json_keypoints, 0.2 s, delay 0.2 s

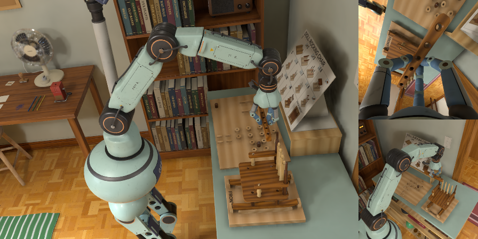R 555 -47 308, -3 1 -100, 100 1 -3, 12, tips 0 -21 147, 8 8 143, -6 8 143. Base. Camera 379 -1042 1165, -11 77 -63, 99 2 -15
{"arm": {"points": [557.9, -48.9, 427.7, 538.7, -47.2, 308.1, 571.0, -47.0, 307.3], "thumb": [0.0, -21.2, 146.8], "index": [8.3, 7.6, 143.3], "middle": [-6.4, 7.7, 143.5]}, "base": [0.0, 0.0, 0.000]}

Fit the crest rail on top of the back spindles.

{"arm": {"points": [590.3, -144.7, 456.6, 576.7, -143.7, 336.9, 596.7, -143.6, 336.3], "thumb": [0.0, -9.0, 141.8], "index": [6.1, -0.1, 140.4], "middle": [-4.0, -1.2, 140.0]}}
